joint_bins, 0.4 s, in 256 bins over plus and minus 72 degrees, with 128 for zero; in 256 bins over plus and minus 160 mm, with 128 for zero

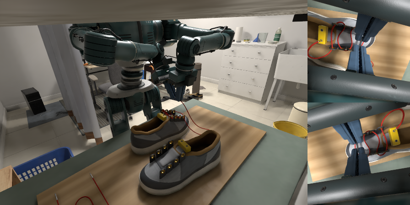R joints 87 5 -104 124 -130 95 -62, 345 36 166, 55 4 -83, 6 -100 -1, 3. L joints 81 23 -87 102 -88 92 83, 380 39 169, -18 -1 -98, -7 100 0, 3. Torso joints 491. Base. Camera 832 -354 447, -77 46 -45, 53 85 -6

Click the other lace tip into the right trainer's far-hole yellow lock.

128 128 128 128 128 128 128 0 128 128 128 127 128 128 127 41 128 128 128 128
